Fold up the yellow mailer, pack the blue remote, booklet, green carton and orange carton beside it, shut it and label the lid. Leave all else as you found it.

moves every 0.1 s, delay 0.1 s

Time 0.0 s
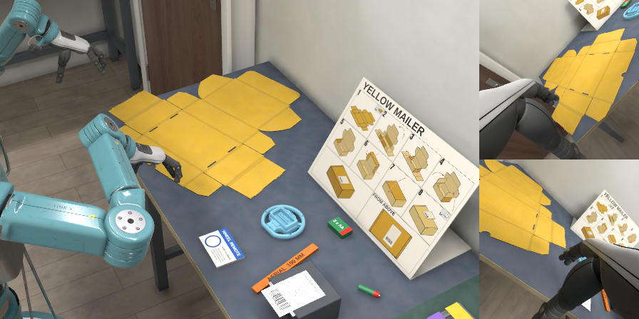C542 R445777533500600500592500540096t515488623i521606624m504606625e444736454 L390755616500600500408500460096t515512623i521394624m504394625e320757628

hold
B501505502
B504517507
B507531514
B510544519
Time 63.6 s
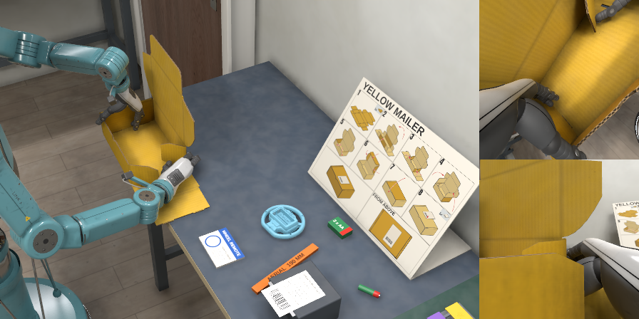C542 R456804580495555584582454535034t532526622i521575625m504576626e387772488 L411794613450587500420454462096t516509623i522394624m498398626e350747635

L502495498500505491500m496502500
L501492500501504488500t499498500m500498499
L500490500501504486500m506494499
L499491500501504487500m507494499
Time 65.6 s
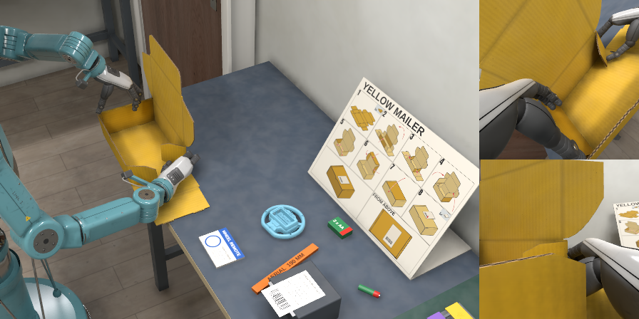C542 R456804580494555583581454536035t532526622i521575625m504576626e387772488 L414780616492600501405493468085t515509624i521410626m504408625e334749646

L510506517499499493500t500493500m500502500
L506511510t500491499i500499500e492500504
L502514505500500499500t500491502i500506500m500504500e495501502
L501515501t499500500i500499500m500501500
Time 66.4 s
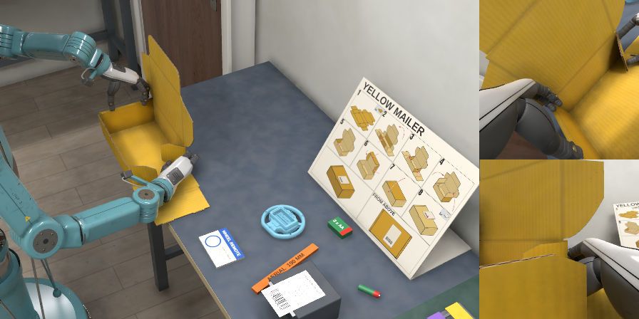C542 R456804580495555584581454535035t531526622i521575625m504576626e387772488 L419783622501600500406501467073t515501624i521413626m504412624e332749648

Lt501480501i500507500m500505501
L498518501t501484501i501500500m500504501
Lt501487501i500495501m500503501
L498517502t501491500i500493500m500501501
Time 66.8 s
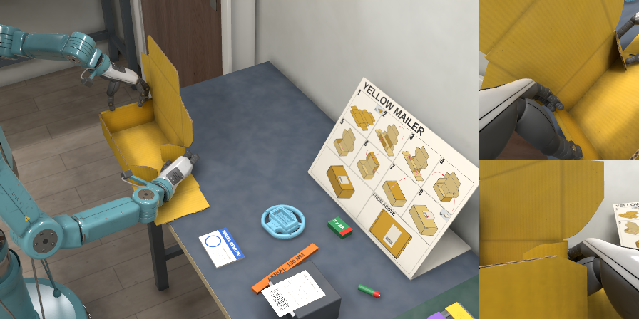C542 R456804580495555584581454535034t531526622i521575625m504576626e387772488 L418783621501600500406501467068t514500624i521421625m504412624e332749648

L498505502t501492500i500494500
L499493501t501494501m500500501
L503490497504500501500t500498500i500497500
L508494491508500502500t500502500i500497500m500499500
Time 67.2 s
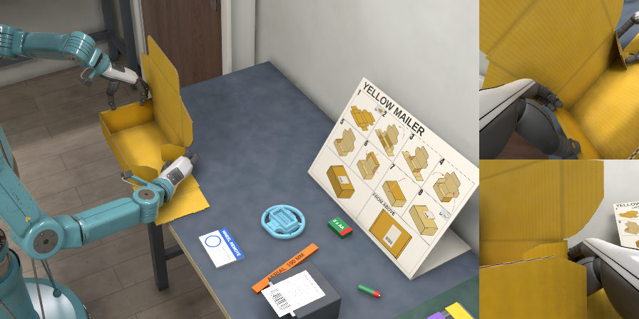C542 R456804581494555584581454536035t531526622i521575625m504576626e387772488 L418781622500600501406500467066t515493625i521414626m504412625e333748648

L510501489509500503500i500497500
L507502493506500503500
Lt500501500
hold
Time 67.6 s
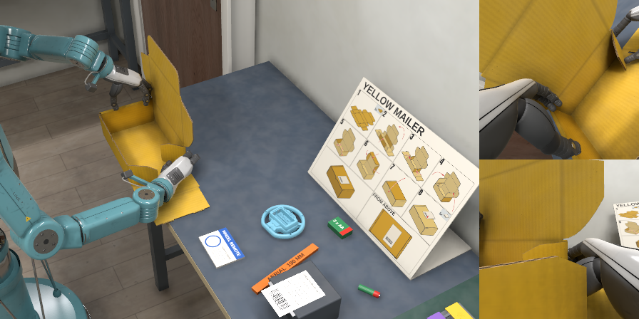C542 R456804581494555583581454536035t531526622i521575625m504576626e387772488 L421781619496599511406500467069t515495625i521411626m504411625e339748644

R501501500500500500500
hold
L501500500
hold
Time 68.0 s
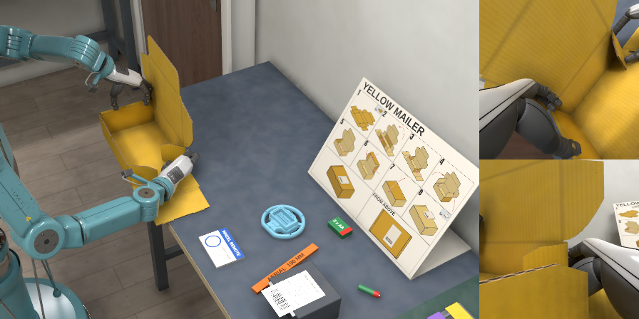C542 R456803581494554584582454535037t528523623i521574625m504576626e387772487 L421781619496599511406500467070t515495625i521411626m504411625e339748644

hold
L501501500
R500510497498500498500 L502502498502500501500
R500515496497499497500 L503506496504500501500
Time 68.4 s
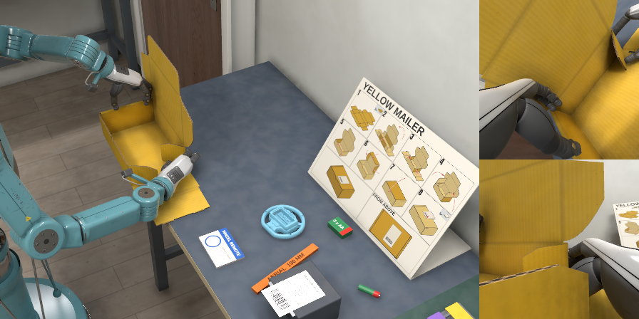C542 R456803581495554584582454535037t528524623i521574625m504576626e387772488 L421781618496599512406500467070t515495625i521411626m504411625e340748644

R500516496 L502523498
R500513497497500498500 L501541501
L499546504500500501500
L498539505
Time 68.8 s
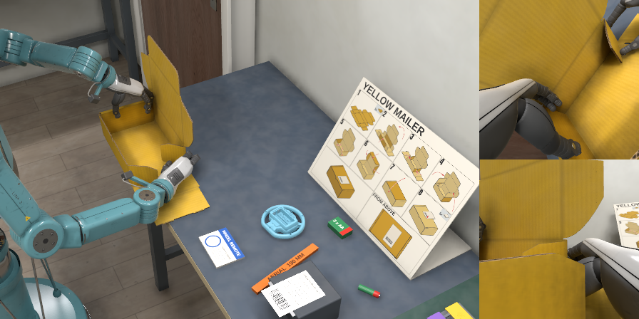C542 R456804580495555583581453536034t532527622i521575625m504576626e387772488 L421793618495599515406500467070t515495625i521411626m504411625e337752641

L498527506
R500510499498500499500 L498517506
R501506499496499505500 L499514504
R501501499494498511500 L500514502
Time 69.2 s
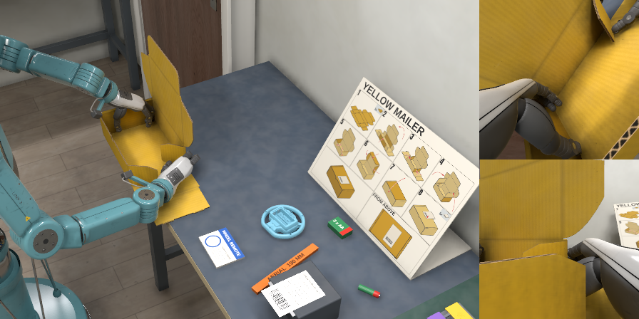C542 R456804580494556583582455536034t532527622i521575625m504576626e389771486 L420802620495599515406500467070t516495625i521411626m504411625e335754640

R502497499494498514500 L499514502
R502494498495498515500e534481477
R502493499495498516500e528482483 Li501496500
R502492499495498515500e522486492 L497514502
